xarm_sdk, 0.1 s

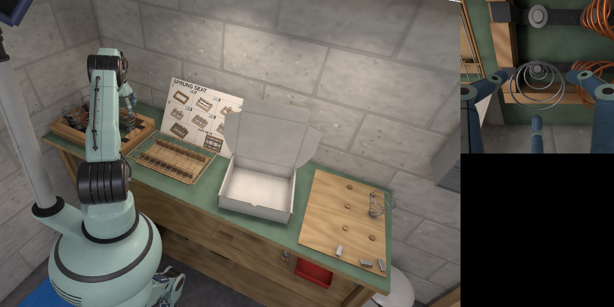R 497 417 926, 0 -1 -100, 49 87 -1, 95, tips 0 -56 146, 48 27 147, -48 27 146. Base. Camera -354 -494 1715, 69 27 -67, 42 -90 7
arm.set_servo_cartesian([497.1, 417.3, 925.9, -179.7, 0.3, 150.3])
arm.set_gripper_position(566)
arm.move_thumb(0.0, -55.5, 146.4)
arm.move_index(48.0, 27.4, 146.5)
arm.move_middle(-48.0, 27.3, 146.3)
base.move(0.0, 0.0, 0.0)

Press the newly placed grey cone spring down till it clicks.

arm.set_servo_cartesian([496.9, 417.2, 930.3, -179.6, 0.3, 150.3])
arm.set_gripper_position(554)
arm.move_thumb(0.0, -54.5, 146.4)
arm.move_index(47.2, 26.8, 146.5)
arm.move_middle(-47.1, 26.9, 146.3)
base.move(0.0, -0.2, 0.0)
